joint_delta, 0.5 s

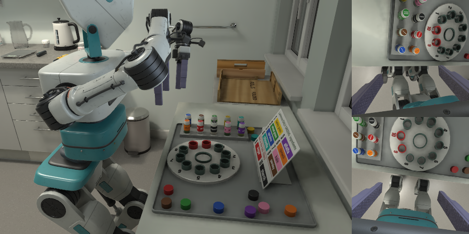R joints 116 9 -75 100 -60 103 -82, 304 17 270, 0 0 -100, 0 -100 0, 128. L joints 86 78 -57 118 -59 100 -116, 336 271 212, -2 -39 -92, 27 -89 37, 128. Torso joints 256. Base. Camera 490 -912 642, -13 89 -44, 99 14 -1

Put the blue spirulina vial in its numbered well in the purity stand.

R499500503500499502501500 L698395267498452492530500 B500500500
